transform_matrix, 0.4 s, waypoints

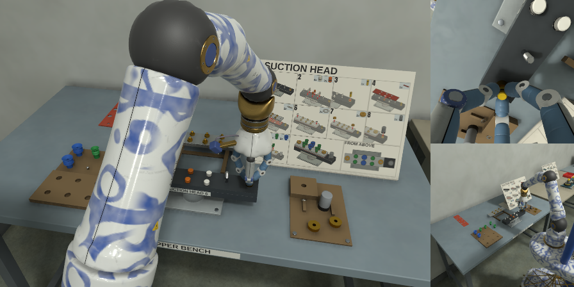R 471 -227 945, 2 -2 -100, 98 -18 2, 9, tips 0 -13 146, 11 6 146, -10 6 146. Base. Camera -140 -131 1494, 81 -1 -59, -1 -100 1
matrix: 0.178 0.984 0.015 0.471 0.984 -0.178 -0.017 -0.227 -0.014 0.018 -1.000 0.945; gripper: 0.009; thumb: 0.000 -0.013 0.146; index: 0.011 0.006 0.146; middle: -0.010 0.006 0.146
base: 0.000 0.000 0.000

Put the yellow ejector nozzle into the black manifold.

matrix: 0.176 0.984 0.015 0.471 0.984 -0.176 -0.017 -0.227 -0.014 0.018 -1.000 0.949; gripper: 0.016; thumb: 0.000 -0.016 0.146; index: 0.014 0.007 0.146; middle: -0.013 0.007 0.146
